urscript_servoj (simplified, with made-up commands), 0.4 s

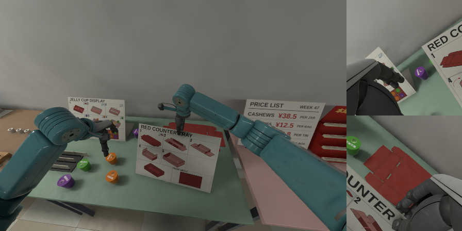R joints 69 16 -63 83 49 -102 73, 506 -74 1057, -36 12 -92, 88 -29 -38, 0, tips 16 41 123, 25 53 124, 5 53 125. L joints 37 38 -27 130 33 -104 44, 443 221 1103, 1 0 -100, -100 0 -1, 96, tips 15 12 123, 21 -106 124, 4 -106 125. Torso joints 424. Base. Camera 119 -8 1491, 77 -7 -64, -9 -100 0
right: servoj([1.2033, 0.2763, -1.0993, 1.4550, 0.8581, -1.7772, 1.2813])
right: rq_move(255)
right: set_thumb([0.016, 0.041, 0.123])
right: set_index([0.025, 0.053, 0.124])
right: set_middle([0.005, 0.053, 0.125])
left: servoj([0.6489, 0.6658, -0.4762, 2.2606, 0.5701, -1.8177, 0.7650])
left: rq_move(0)
left: set_thumb([0.015, 0.012, 0.123])
left: set_index([0.021, -0.106, 0.124])
left: set_middle([0.004, -0.106, 0.125])
set_torso([0.424])
set_base([0.000, 0.000, 0.0000])

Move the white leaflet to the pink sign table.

right: servoj([1.2859, 0.2301, -1.0704, 1.2364, 1.0603, -1.8148, 1.1654])
right: rq_move(254)
right: set_thumb([0.018, 0.067, 0.110])
right: set_index([0.020, 0.037, 0.116])
right: set_middle([0.005, 0.043, 0.119])
left: servoj([0.6497, 0.6658, -0.4758, 2.2631, 0.5707, -1.8201, 0.7660])
set_base([0.000, 0.000, 0.0002])
